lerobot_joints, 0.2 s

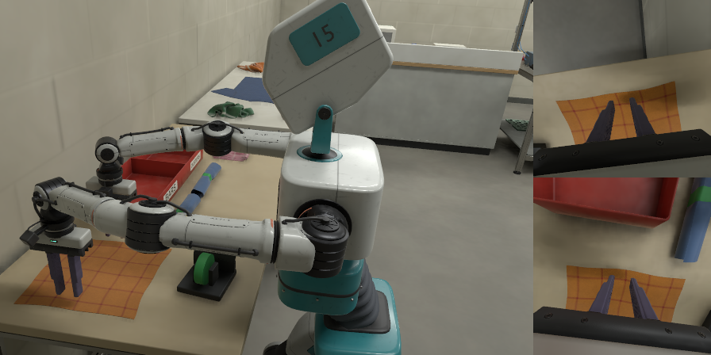R joints 93 2 -107 30 106 -85 -64, 636 -121 47, 0 0 -100, -100 0 0, 34. L joints 94 9 -106 39 105 -84 -62, 630 145 48, 0 0 -100, 100 0 0, 34. Torso joints 293. Base. Camera 65 945 770, 11 -90 -42, -99 -15 5
{"right_j1.pos": 93.1, "right_j2.pos": 2.5, "right_j3.pos": -106.8, "right_j4.pos": 29.7, "right_j5.pos": 106.3, "right_j6.pos": -84.6, "right_j7.pos": -63.8, "right_grip.pos": 27, "left_j1.pos": 94.2, "left_j2.pos": 9.0, "left_j3.pos": -106.3, "left_j4.pos": 38.8, "left_j5.pos": 105.0, "left_j6.pos": -83.5, "left_j7.pos": -61.8, "left_grip.pos": 26, "t1.pos": 293.4, "forward.pos": 0.0, "left.pos": 0.0, "turn_left.pos": 0.0}

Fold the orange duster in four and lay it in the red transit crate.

{"right_j1.pos": 92.9, "right_j2.pos": 2.7, "right_j3.pos": -106.8, "right_j4.pos": 30.1, "right_j5.pos": 106.1, "right_j6.pos": -84.3, "right_j7.pos": -63.8, "right_grip.pos": 27, "left_j1.pos": 93.9, "left_j2.pos": 9.2, "left_j3.pos": -106.3, "left_j4.pos": 39.2, "left_j5.pos": 104.8, "left_j6.pos": -83.1, "left_j7.pos": -61.5, "left_grip.pos": 26, "t1.pos": 293.2, "forward.pos": 0.2, "left.pos": 0.0, "turn_left.pos": 0.0}
